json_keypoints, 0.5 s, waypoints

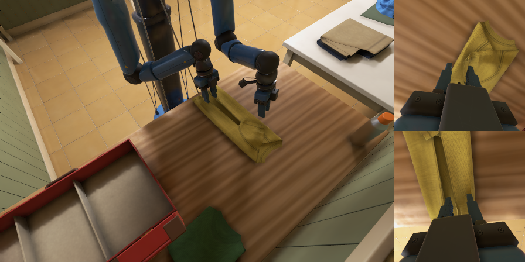R 326 -36 888, 23 2 -97, 0 -100 -2, 34. L 532 78 886, 23 -1 -97, 28 -96 8, 34. Base. Camera 756 -438 1574, -42 30 -86, 65 76 -5
{"right": {"points": [298.6, -38.1, 1004.4, 325.7, -9.0, 888.1, 325.6, -62.5, 887.0]}, "left": {"points": [504.3, 79.6, 1002.7, 539.8, 52.2, 888.2, 524.9, 103.7, 883.9]}, "base": [0.0, 0.0, 0.000]}

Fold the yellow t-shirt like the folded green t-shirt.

{"right": {"points": [486.3, -82.1, 1012.9, 523.4, -43.8, 902.1, 523.4, -97.0, 896.6]}, "left": {"points": [561.7, 98.8, 1003.1, 600.8, 60.0, 893.1, 596.6, 113.2, 886.0]}, "base": [-0.1, -0.1, 0.000]}
